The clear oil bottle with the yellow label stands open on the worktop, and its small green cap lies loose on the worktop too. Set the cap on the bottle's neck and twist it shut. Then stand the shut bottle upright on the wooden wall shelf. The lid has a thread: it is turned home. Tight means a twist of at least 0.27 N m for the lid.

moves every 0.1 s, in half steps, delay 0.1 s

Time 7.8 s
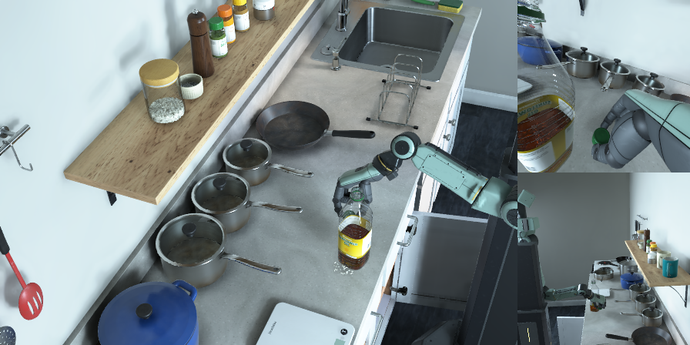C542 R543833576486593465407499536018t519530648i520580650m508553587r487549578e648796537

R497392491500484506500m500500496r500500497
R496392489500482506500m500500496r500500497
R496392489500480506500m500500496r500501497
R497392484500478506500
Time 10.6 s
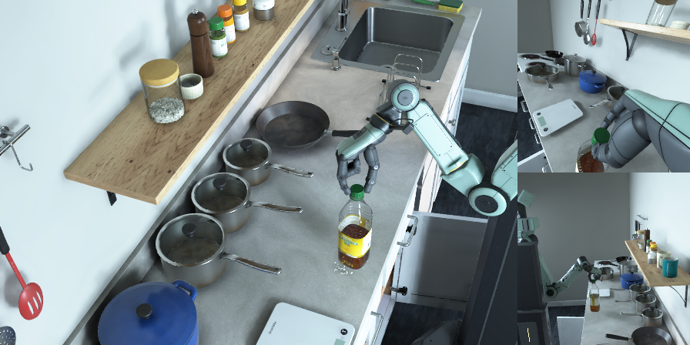C542 R543786550501593462400498493018t520530649i520579650m508554576r486552567e629791546

hold
Rt501508498i501492498
Rt500502500i500498500
Rt500499500i500501500
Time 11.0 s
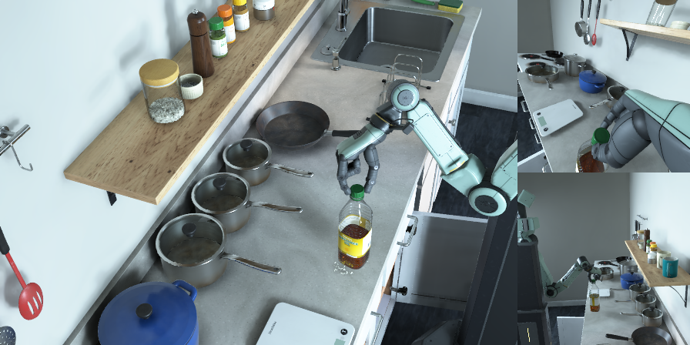C542 R543786550501593462400498493018t519530649i520579650m508554576r486552567e629791546

hold
Rt500499500i500501500
Ri500501500
Rt500497500i499504500
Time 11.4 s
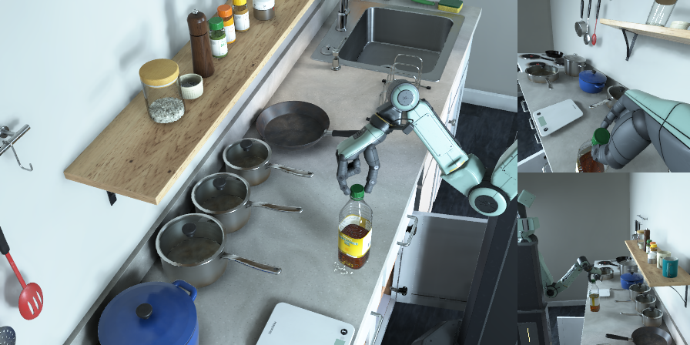C542 R543786550501593462400498493020t519528649i520581650m508554576r486552567e629791546

Rt500495500i499506500m500499505r500498504
Rm500498508r501497507
Rt501499500m500498509r501497508
R500496500498498501500t500501500m500500507r500499507
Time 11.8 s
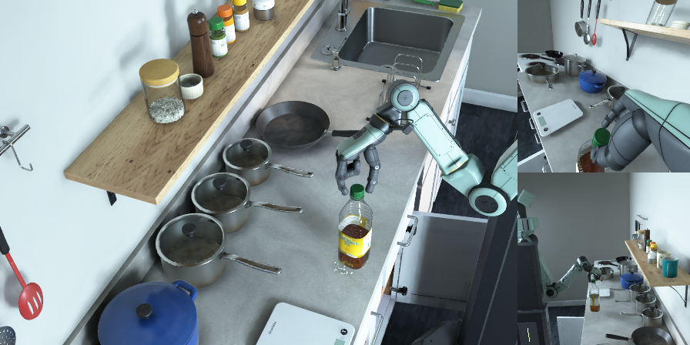C542 R543786550501593462400498493027t519523649i519587650m508552581r486550571e629791546

R499486503494494500500t500502500m500500503r500500505
R499478504489488499500t500501500m500500503r500500503
R498474505485486499500m500501502
R499478503487488500500m500501502
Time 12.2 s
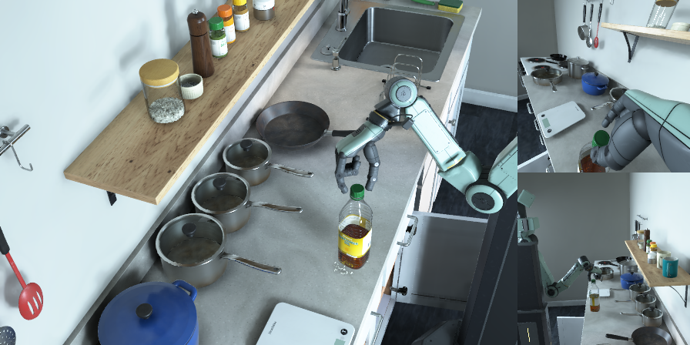C542 R543783550503591458401498488026t519525649i519588650m508551587r487549579e627790549

R499486503494494500500
R502496499
hold
hold
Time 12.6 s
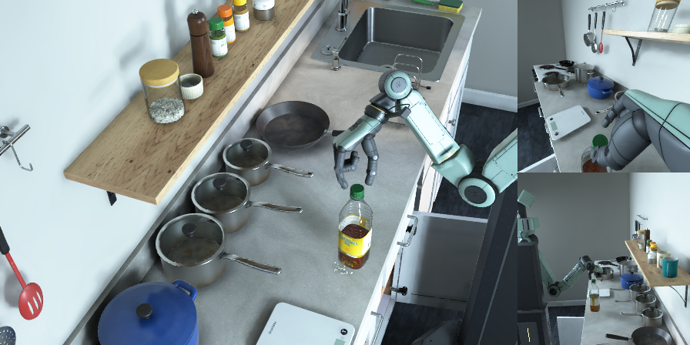C542 R543780551506588453401497483026t519525649i519588650m508552589r487548579e624788552

hold
hold
R498502501
hold
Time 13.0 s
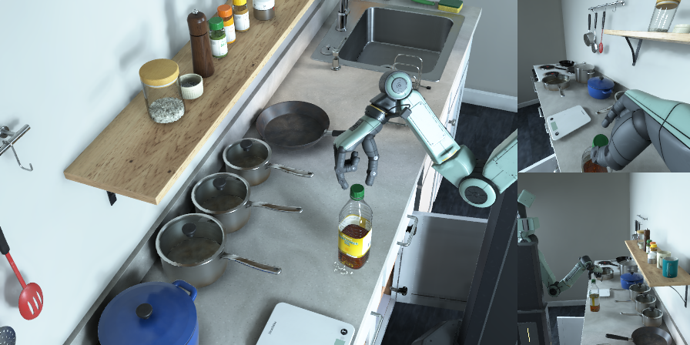C542 R543780551506588453401497483026t519525649i519588650m508552589r487548579e624788551

hold
hold
hold
R500502500501496497500t500501500i500498500
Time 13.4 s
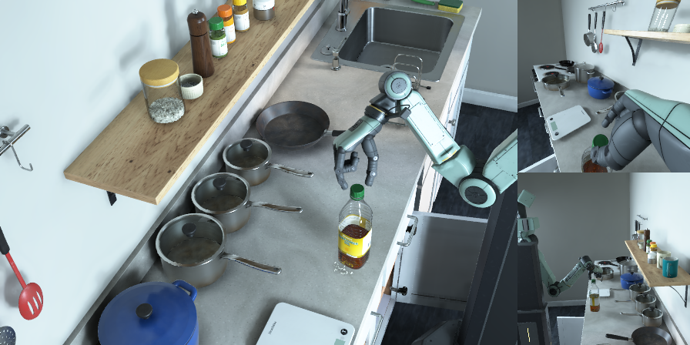C542 R543780551506588453401497483026t519525649i519588650m508552589r487548579e624788551

R501504502501492496500t500504500i501495500
R501504502501494496500t500508500i501494500
Rt500506500i501494500
R501508497t500504500i500494500
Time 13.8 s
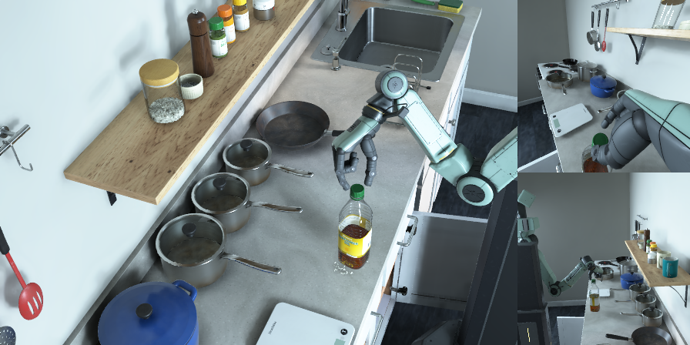C542 R543781551509588454402500479020t519529649i520584650m508552589r487548579e623787552

R501518497t500504500i500495500
R501520497500504500500t500501500i500498500
R502516499500512500500t500506498i501493498m500500499r500500499
R504516499500538500500m500500498r500500498
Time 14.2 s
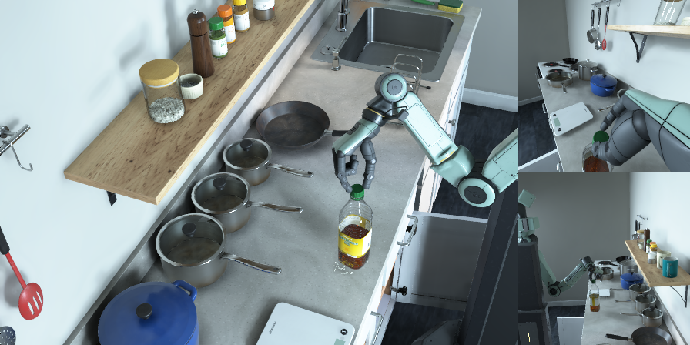C542 R544783551509588454402500480014t521533649i520579651m508552589r487548579e624788551

R506516498500562500500t498505499m500500497
R509514495500574500500t498506499r500500498
R508514493499576498500
R508514493499572498500
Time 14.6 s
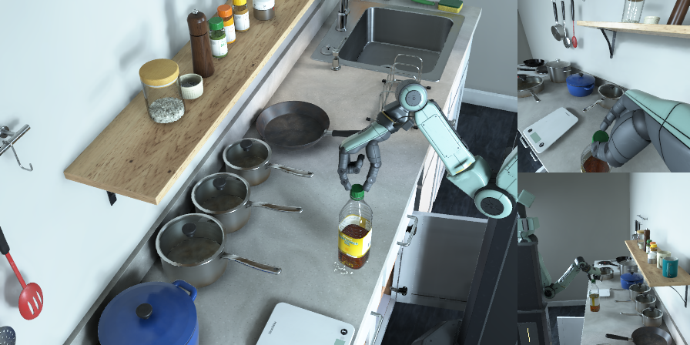C542 R544783551490588454402500520013t522533648i521578650m508552586r487548577e634793543

R506514494502568499500
R504514494502566499500
R504512492499562498500
R503512490499560498500
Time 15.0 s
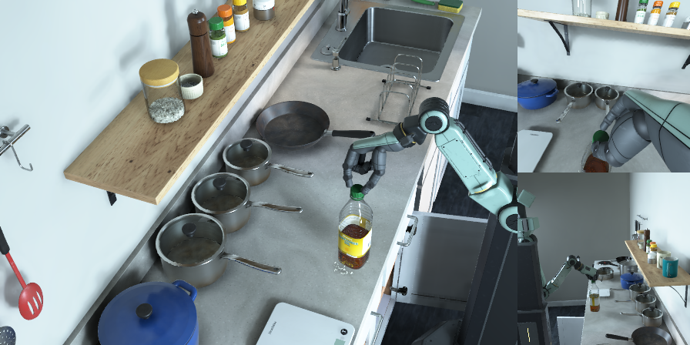C542 R544784551468588464425500566013t522533648i521578650m508552586r487548576e645796534

R501514491501562497500
R502512493501562497500
R502506493501542497500
R501496496501518497500
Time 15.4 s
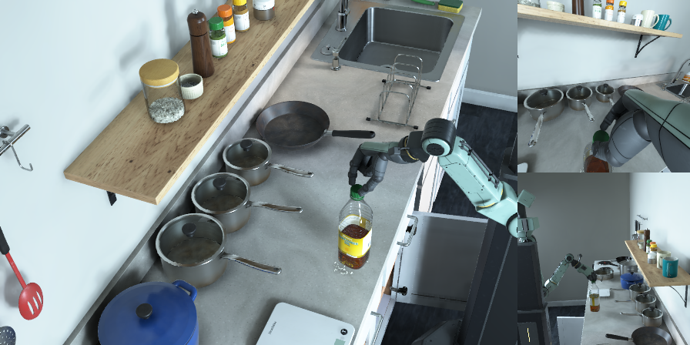C542 R545784551456588482462500593013t521533648i521578650m508552586r487548576e645796530

R499490498
R500486500
R501488502500482500500t500503499i500497499
R499494504500456500500t500503500i500497500m500500499r500501499
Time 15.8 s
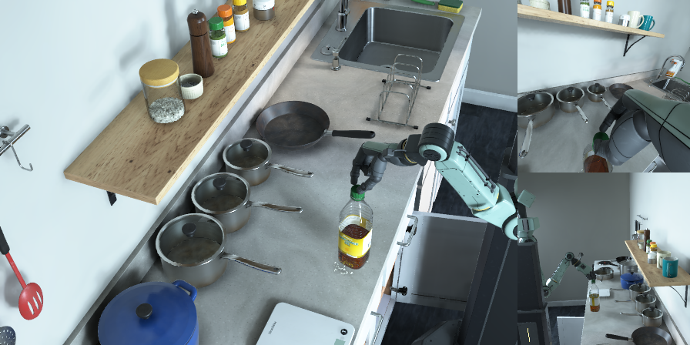C542 R545782550455588486470500595006t520538647i521573649m508552586r487548576e642796529

R498498507500442500500t500503500i500497500
R496500508498440501500t499496501i499505501m500500504r500500504
R496500506498440501500t499495502i499506502m500500503r500499504
R495500504501442502500m500500503
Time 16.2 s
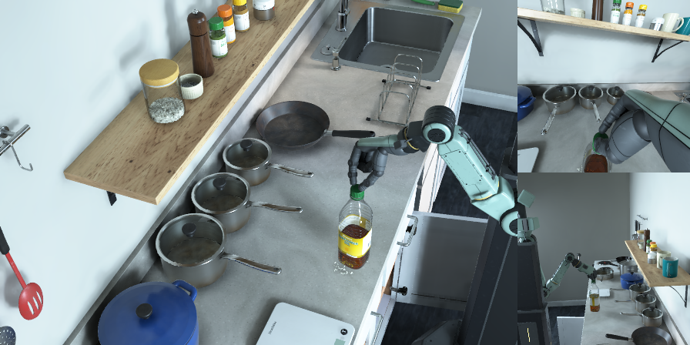C542 R545781551465588470436501577003t520540647i521571649m508552586r487549577e643796533

R497498503501464502500
hold
hold
R502500499500500500500
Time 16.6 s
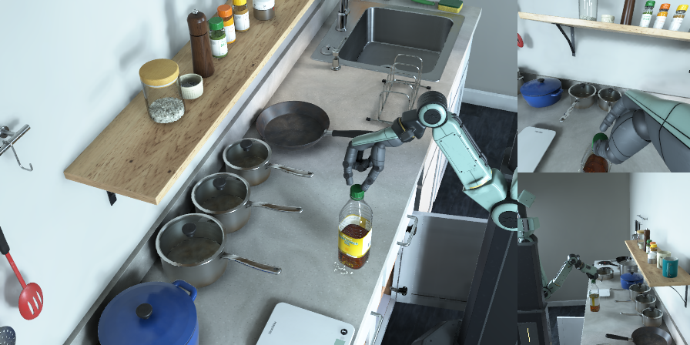C542 R544781551474588461417500556010t519536649i521576651m508552589r487548580e641795537

hold
R498500501500496500500
R498500501500488500500
R498502501500468500500
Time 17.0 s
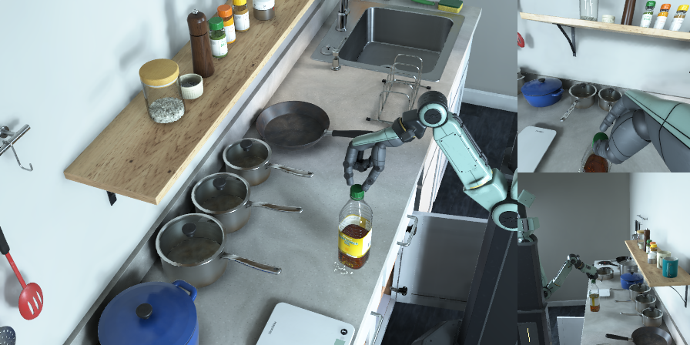C542 R544781551474588461417500555010t519536649i521576651m508552589r487548580e641795537

R496500501500446500500
R493500504500432500500
R489500504500420500500
R490500501500414500500
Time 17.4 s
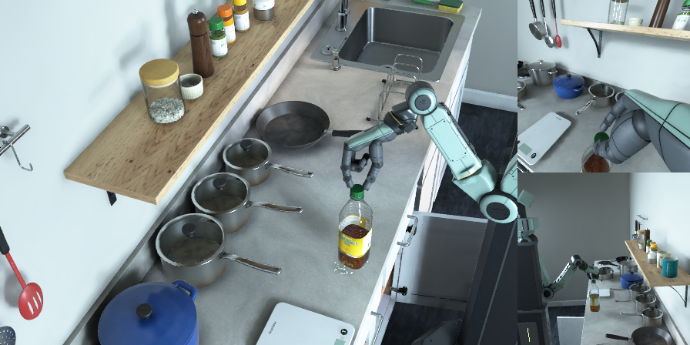C542 R544781550486588455404500529010t519536649i521576651m508552589r487548580e634793544

R494506500500440500500
R497514499
R503518497500500500500
R505518496500512500500i500500499
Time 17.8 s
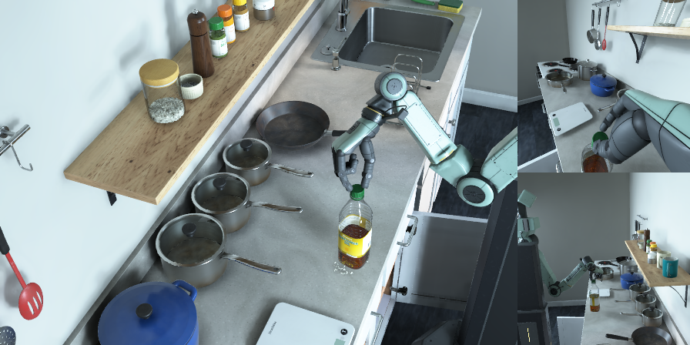C542 R543783551510589454402500479009t520536649i521576651m508552589r487548580e623788552

R505520496499536498500
R503518497499562498500t497499500
R507518496500574500500t495498500
R509516490500576500500
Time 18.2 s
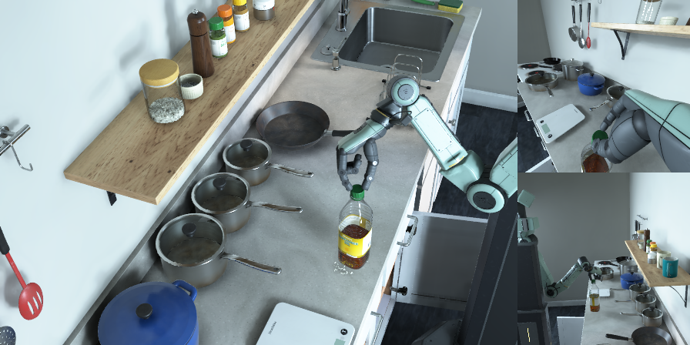C542 R544783551498588453400500505009t523537649i521577650m508552589r487548580e630791547

R508516491500574500500t494498500
R504516492500570500500t494498500
R504516492502566499500i500498500
R504516492502562499500t494497501
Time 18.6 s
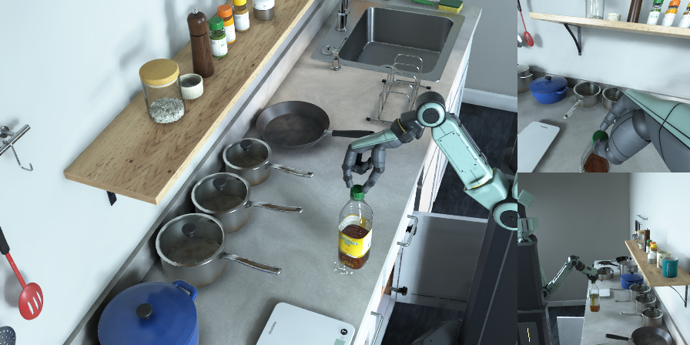C542 R545783551474588460417500556009t521537648i521578650m508552589r487548580e643796536

R504516492500562500500i500497500
R501516491499562498500
R501516491501562497500t494496501
R500510494501546497500
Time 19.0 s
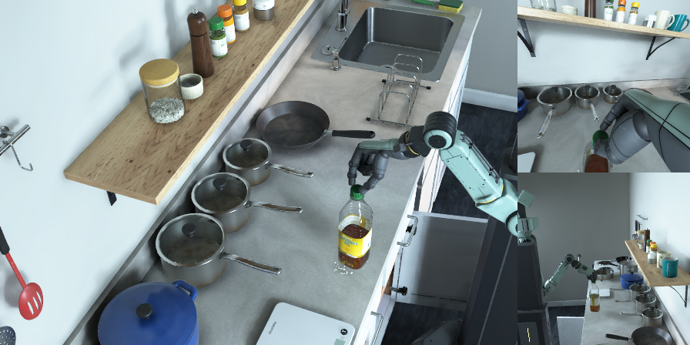C542 R545783551458588476451500587009t520537648i521578650m508552589r487548580e646796531

R501500496501520497500i500497500
R499494498t494496500i500497499
R500490500t496496500
R501490502500486500500i500501500
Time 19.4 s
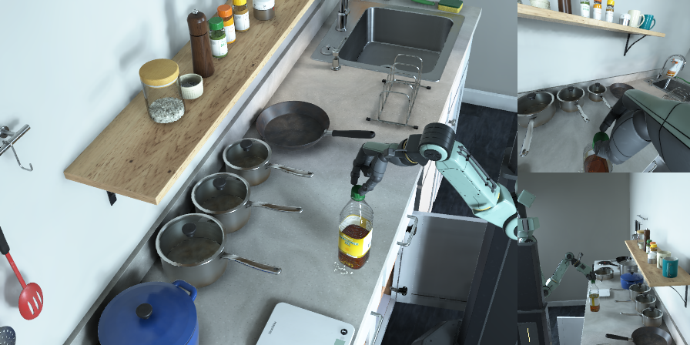C542 R545782550456588485469501595009t516535649i521575650m508552589r487548580e643796529

R499494504501460502500t503501500
R498498507501444502500t505503500
R498498507500440500500i500501500
R496498506500440500500
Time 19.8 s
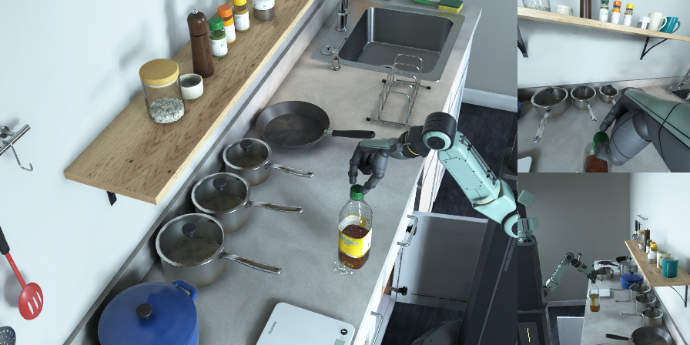C542 R545781550461588475446500584011t517534649i521576650m508552589r487548580e644796531

R493500504501440502500
R495500504501440502500
R495498504498434501500
R493498504498430501500
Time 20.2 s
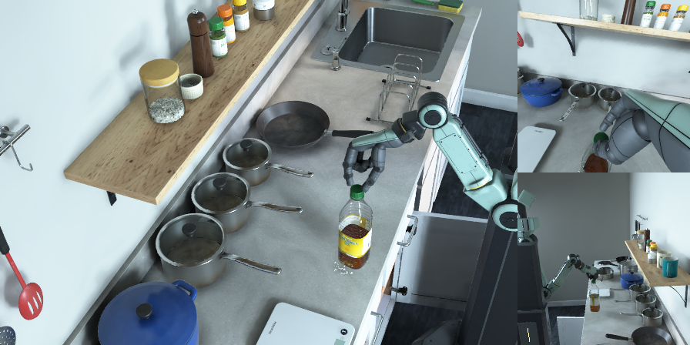C542 R544781551476589460414500552010t519535649i521576650m508552589r487548580e640795537

R491500503500424500500
R490500501499414498500
R492504501499428498500
R496512499500464500500
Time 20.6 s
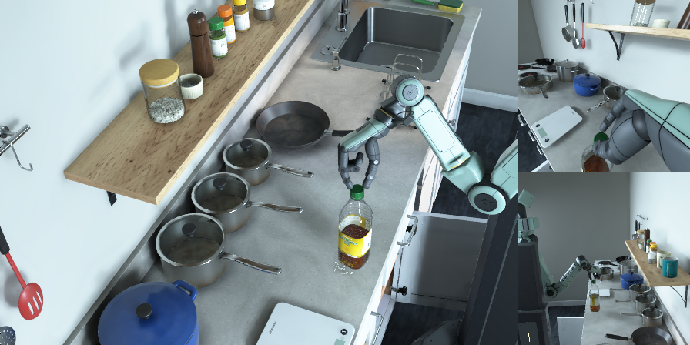C542 R544781551502588453400500495010t519535649i521576650m508552589r487548580e627790549

R501518497500494500500
R505516496500506500500
R505516496500526500500
R503516497500554500500t498499500
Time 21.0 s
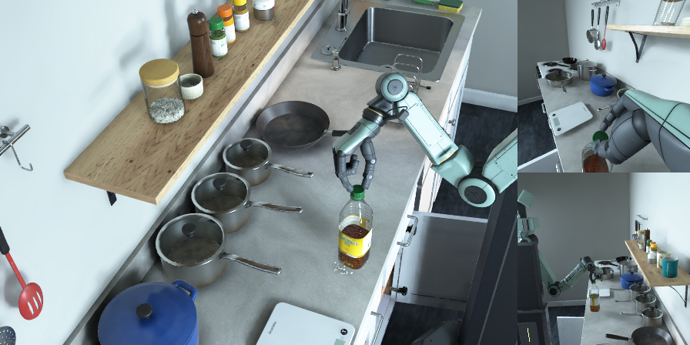C542 R544783551509588454402500481009t521536648i521577650m508552589r487548580e624788551

R505516496499570498500
R508516493499576498500t496499500i499500500
R508514491500574500500
R508514491500572500500t496498501
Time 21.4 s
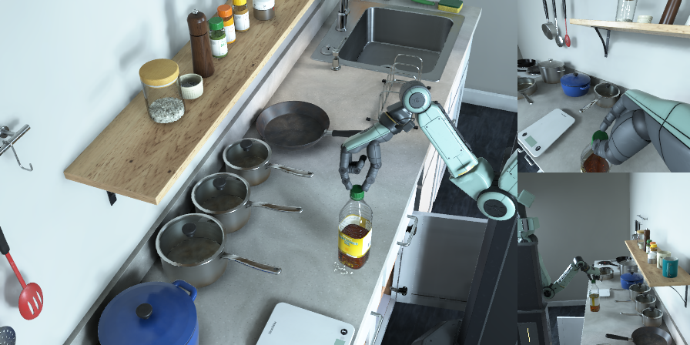C542 R544783551488588455404500527009t522537648i521577650m508552589r487548580e636794542

R504514492500568500500t496498501
R502514493502564499500t496497501
R502514493501562497500i500499500
R504514492499562498500i500498500
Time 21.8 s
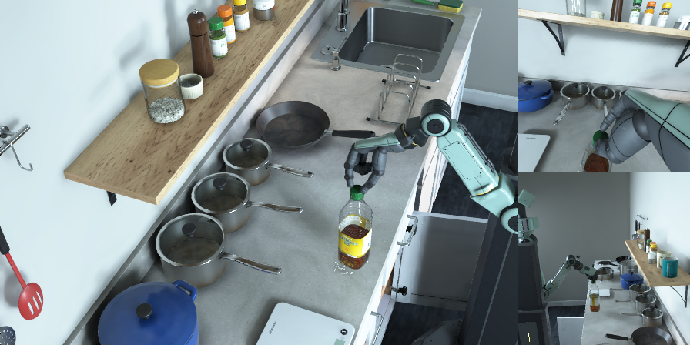C542 R545783551467588466429500570008t520538648i520578650m508552589r487548580e646796533

R501514491502562499500t496496501
R501510491502554499500
R500502494501532497500t496495501
R499494498
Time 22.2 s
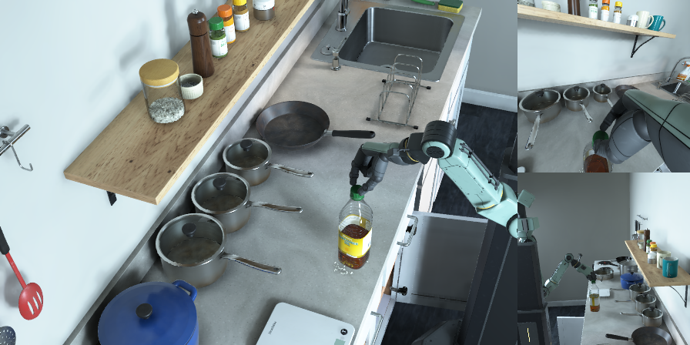C542 R545783550455588483465500594008t519537649i521577650m508552589r487548580e645796530

R500490500
R501488502500492500500
R499490503504464494500t502501500i500501500
R496494506506438487500t503503500
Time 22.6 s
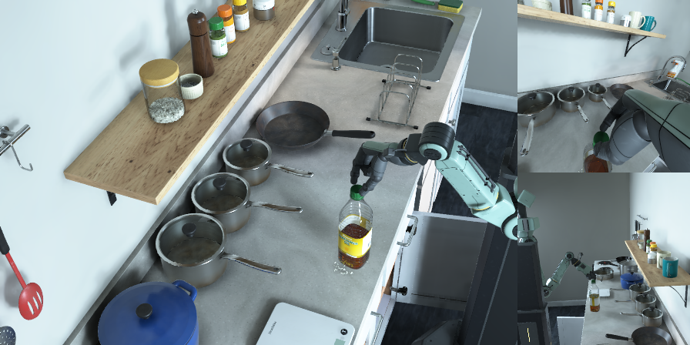C542 R545781550456589484467500594012t516533649i521576650m508552589r487548580e642796529

R492496507508424487500
R491498505511420488500t501502499
R492498503513416489500
R493498498516414492500
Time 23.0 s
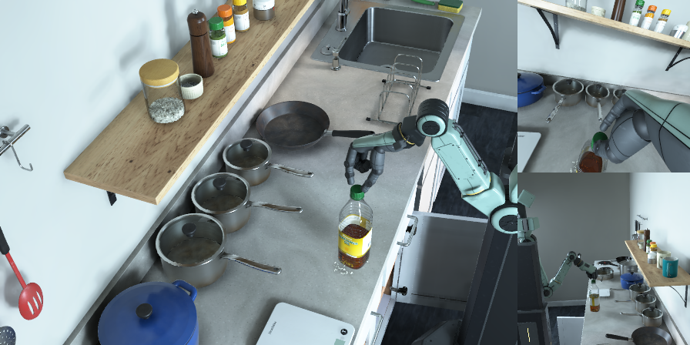C542 R544781550477593473423500564010t519536649i521577650m508552589r487548580e637795535

R493498498517414494500
R495498498516418497500
R497498499510444499500
R498500501504478501500
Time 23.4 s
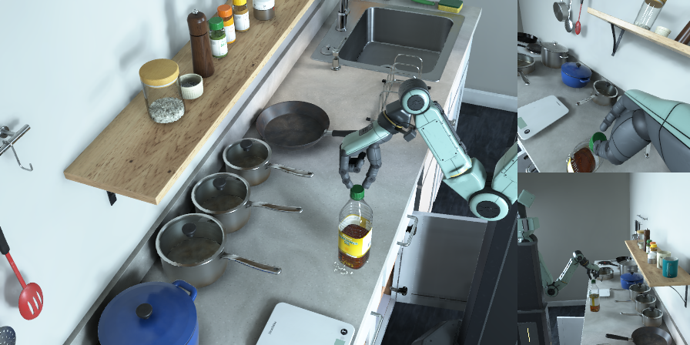C542 R544781550499597478400500505009t519536648i521577650m508552589r487548580e627791543

hold
hold
hold
R500500500
